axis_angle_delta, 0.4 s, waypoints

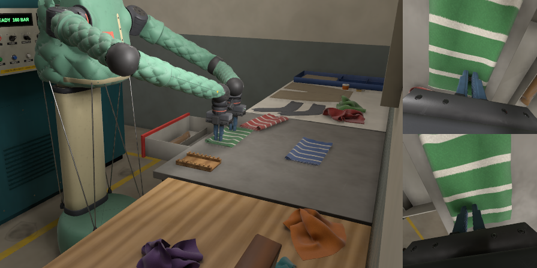R 743 21 815, 0 0 -100, 100 6 0, 12. L 733 191 815, 0 1 -100, -100 -6 0, 9. Base. Camera 1506 -1450 1393, -48 82 -32, 86 51 2

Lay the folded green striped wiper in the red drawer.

right position: -3.3 0.8 -0.1; rotation: 0.06 0.99 0.14 0.2
left position: -3.3 0.8 -0.1; rotation: -0.41 0.91 0.02 0.3; gripper: 1.2
base: 0.0 0.0 0.0
